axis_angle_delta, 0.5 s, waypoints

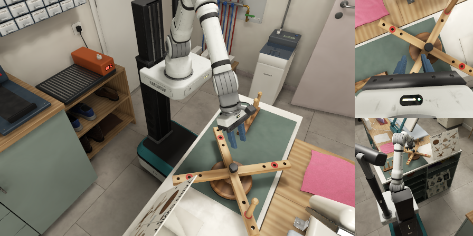R 597 -297 170, 42 -7 -90, -14 -99 1, 39. Base. Camera 783 -826 820, -47 52 -71, 76 65 -2

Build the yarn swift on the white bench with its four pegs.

position: -7.5 18.6 -0.5; rotation: 0.05 0.03 1.00 12.8
base: 0.0 0.0 0.0
